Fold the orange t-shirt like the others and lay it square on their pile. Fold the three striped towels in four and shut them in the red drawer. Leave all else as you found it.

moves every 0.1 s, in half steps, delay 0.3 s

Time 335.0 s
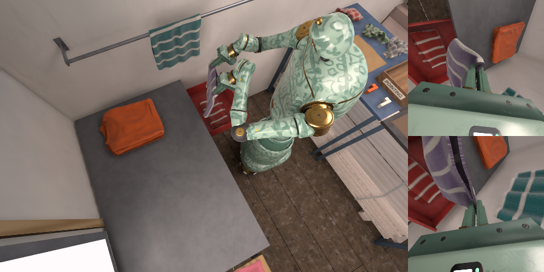C568 R512732453429571494430429494005e584740499 L516732408442582495419442494005e543715344

hold
hold
hold
hold
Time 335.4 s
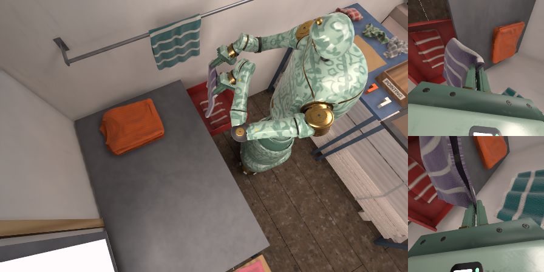C568 R512732453429571494430429494005e584740499 L516732408442582495419442494005e543715344

hold
hold
hold
hold
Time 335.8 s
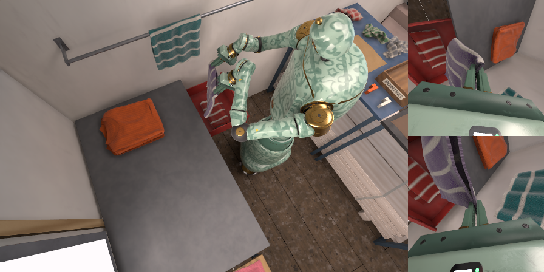C568 R512732453429571494430429494005e584740499 L516732408442582495419442494005e543715344

hold
hold
hold
hold
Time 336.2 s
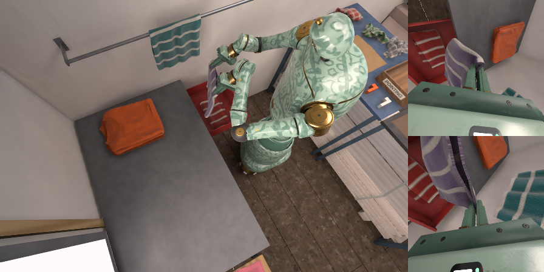C568 R512732453429571494430429494005e584740499 L516732408442582495419442494005e543715344

hold
hold
hold
hold
hold
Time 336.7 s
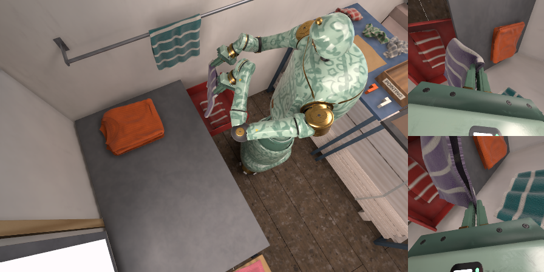C568 R512732453429571494430429494005e584740499 L516732408442582495419442494005e543715344

R507512505500494498500 L517512508502494496500
R513524509501488494500 L534524514501488492500e489462507
R516530512501486494500 L540528517501486490500e485452510
R516532512501486494500 L540530515501486490500e489460513
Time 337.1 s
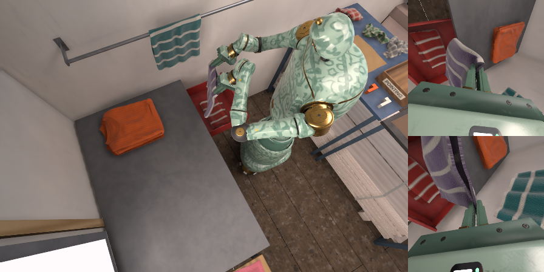C568 R513732453430571494429429494005e585740500 L516733408443582495418443493005e543714344

R515532510501486494500 L538532514503486490500e492468517
R515530510501486494500 L538530516503486490500e494470521
R516532512501486492500 L538532516503486490500e497474523
R516532512501486492500 L536532516503486490500e499480522
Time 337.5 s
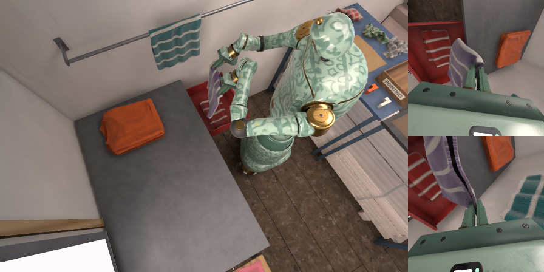C568 R516739455434574488427433486005e591742505 L525739412449585490416448484005e541705347

R517534510501484494500 L534532516503486488500
R515536510503486494500 L534534516503486488500
R516536512503488492500 L536534516505488487500
R515536510503488492500 L534536516507488487500
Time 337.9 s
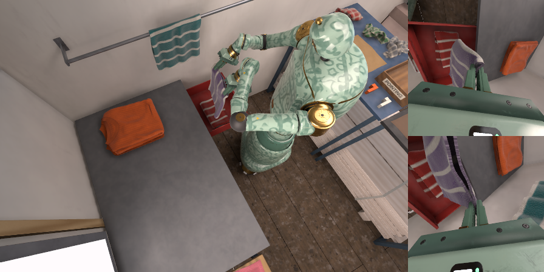C568 R519746458440577481426437478005e597743509 L532747415456589487415454474005e540701353

R515536510505488491500 L532536516507488487500
R516538512505490491500 L532538518507490487500
R516538512505490491500e521508506 L530538519509490487500
R516538512503490492500 L530540519508490485500
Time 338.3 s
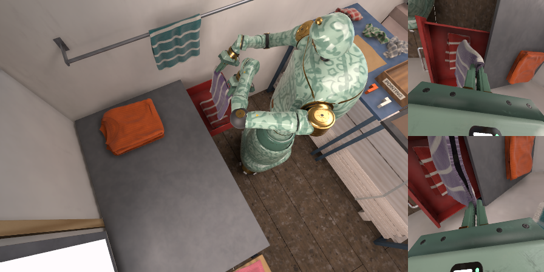C568 R522754460446581478425441469005e602743512 L539755419466593486414463464005e542705356

R517538508503490492500 L528538517506490485500e515544508
R515538510505490491500 L528536517507490487500
R509524507 L517522510
L506506503502498498500
